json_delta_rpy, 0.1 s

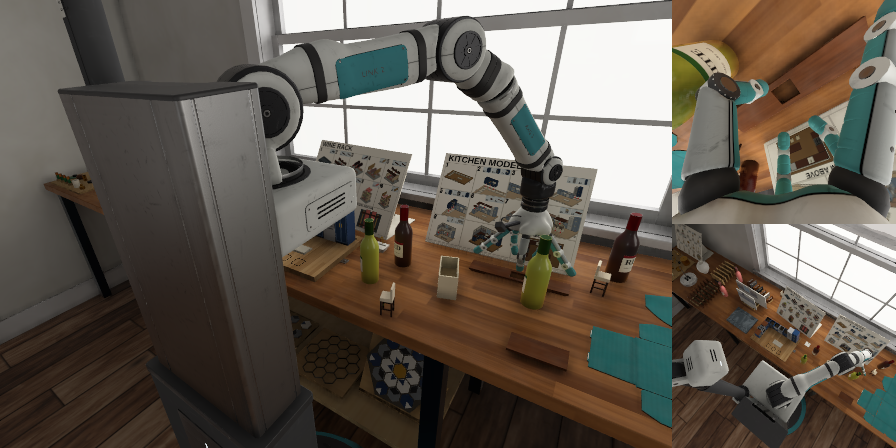R 628 -328 68, 0 0 -100, 100 3 0, 68, tips 0 -42 147, 112 -36 130, 25 34 147, -25 34 146, -111 -36 131. Base. Camera -320 -431 614, 71 55 -45, 59 -81 -6

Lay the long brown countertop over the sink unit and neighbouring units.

{"arm": {"position": {"x": 0.9, "y": 1.3, "z": -10.4}}}
